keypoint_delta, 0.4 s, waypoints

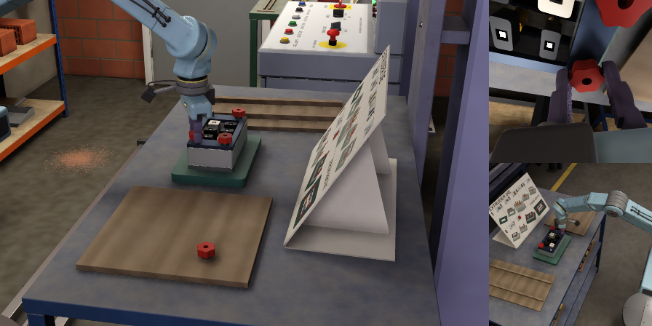R -105 515 1249, 0 100 0, 29 0 -96, 29. Base. Camera 615, 0 43 90, 100 0 0

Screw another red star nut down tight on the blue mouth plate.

R513501497526500472474500533 B500500500
